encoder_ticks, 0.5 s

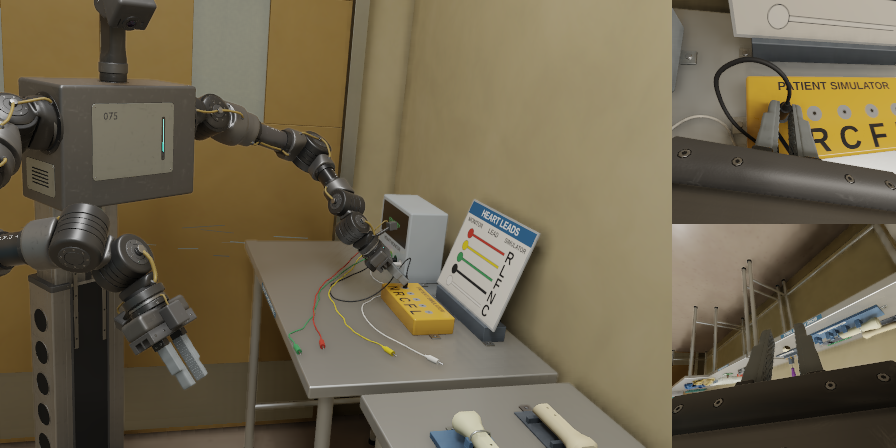R joints 53 38 -42 90 -66 -39 92, 680 -281 173, 62 18 -76, -28 96 0, 24. L joints 24 75 -56 99 -15 -51 -65, 504 627 72, 59 47 -66, 63 -78 0, 12. Torso joints 846. Base. Camera 1401 -898 688, -58 77 -26, 78 62 9
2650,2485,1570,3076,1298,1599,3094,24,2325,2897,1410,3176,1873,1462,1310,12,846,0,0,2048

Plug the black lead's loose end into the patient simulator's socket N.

2652,2484,1570,3074,1297,1599,3094,24,2329,2898,1415,3173,1848,1476,1322,0,846,0,0,2048
